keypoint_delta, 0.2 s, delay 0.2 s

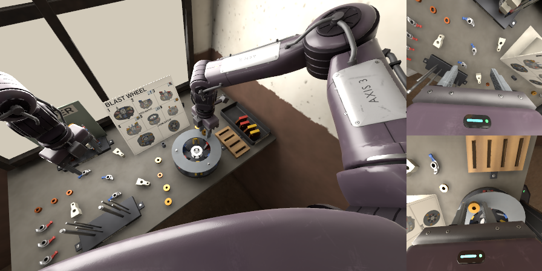R 8 570 407, 0 100 0, 62 0 -79, 36. L -378 492 237, 0 100 0, 41 0 91, 78. Base. Camera 1477, 0 83 56, 100 0 0

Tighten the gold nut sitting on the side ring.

R500501500521499471477499528 B500500500
